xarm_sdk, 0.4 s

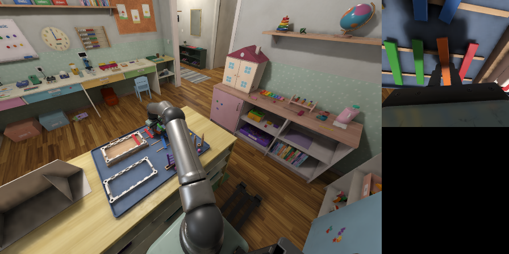R 747 -194 36, 20 4 -98, -21 98 0, 18. Base. Camera -5 94 733, 55 -50 -67, -67 -74 0
arm.set_servo_cartesian([746.6, -194.1, 35.9, -179.8, 12.0, -167.9])
arm.set_gripper_position(141)
base.move(0.0, 0.0, 0.0)

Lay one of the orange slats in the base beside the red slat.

arm.set_servo_cartesian([742.5, -159.0, 91.9, -179.8, 12.1, -170.6])
arm.set_gripper_position(2)
base.move(0.0, 0.1, 0.0)
